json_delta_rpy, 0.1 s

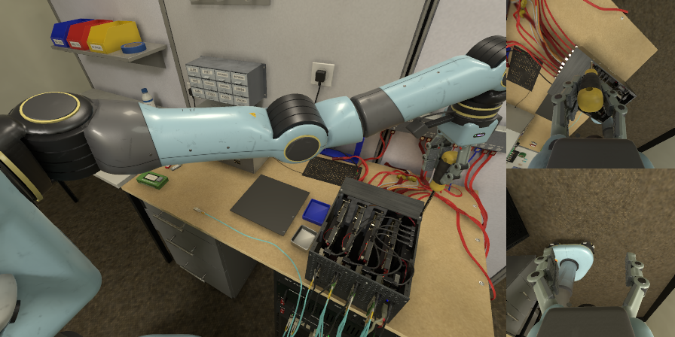R 507 -241 804, -6 0 -100, 0 -100 0, 104. L 549 663 1046, 5 6 -100, 56 -83 -2, 31. Camera 423 132 1419, -42 63 -65, 86 51 -6

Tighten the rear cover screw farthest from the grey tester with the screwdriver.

{"left": {"position": {"x": 1.0, "y": -1.4, "z": -0.1}, "rotation": {"roll": -0.4, "pitch": -0.5, "yaw": 10.1}, "grip": 0.00}}
